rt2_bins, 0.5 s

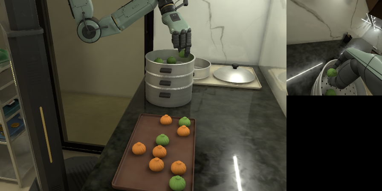R 446 -302 1018, 14 -6 -99, -25 -97 3, 18, tips 20 31 149, 20 81 150, 8 54 78, -13 51 69. Base. Camera -247 -1131 1336, 46 77 -44, 86 -52 0

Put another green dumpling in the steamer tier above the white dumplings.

0 128 128 95 130 128 128 249 128 128 128 128 128 128 128 128 128 128 128 128 128 128 128
